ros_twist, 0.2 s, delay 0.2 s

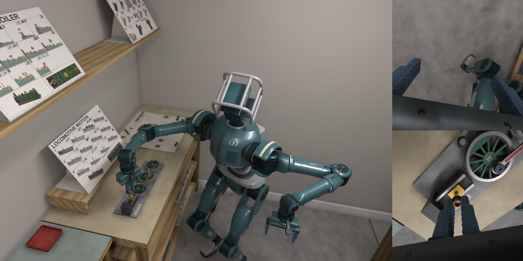R 549 -224 110, -1 0 -100, -100 -3 1, 12. L 189 420 33, 0 0 -100, 42 -91 0, 110. Base. Camera 1050 703 1107, -61 -59 -54, -71 71 2

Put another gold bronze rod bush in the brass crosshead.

right_twist: {linear: {x: -0.003, y: -0.001, z: -0.007}, angular: {x: 0.00, y: 0.00, z: 0.00}}
right_gripper: {position: 0.000}
left_twist: {linear: {x: 0.000, y: 0.000, z: 0.000}, angular: {x: 0.00, y: 0.00, z: 0.00}}
left_gripper: {position: 0.110}
cmd_vel: {linear: {x: 0.000, y: 0.000}, angular: {z: 0.00}}
